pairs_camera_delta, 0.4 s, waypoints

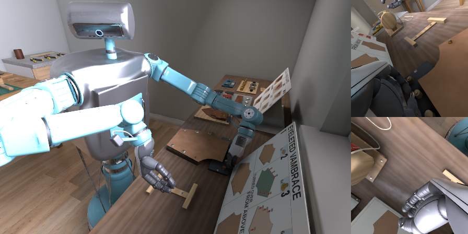R -16 183 507, 78 56 -28, -30 73 62, 12, tips 15 34 124, 21 60 125, 4 61 125. L 228 199 790, -12 84 53, 46 -43 78, 4, tips 18 -32 106, 18 -60 108, 7 -43 67. Base. Camera 569, 1 -87 -49

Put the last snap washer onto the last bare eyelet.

R: position x=+0 y=+0 z=+0 grip=+1 thumb thumb_x=+0 thumb_y=+0 thumb_z=-1 index index_x=+0 index_y=+0 index_z=+0 middle middle_x=+0 middle_y=+0 middle_z=+0 | L: position x=-1 y=-10 z=-6 grip=-4 thumb thumb_x=+0 thumb_y=-2 thumb_z=-1 index index_x=+0 index_y=+4 index_z=-2 middle middle_x=+0 middle_y=-1 middle_z=-3
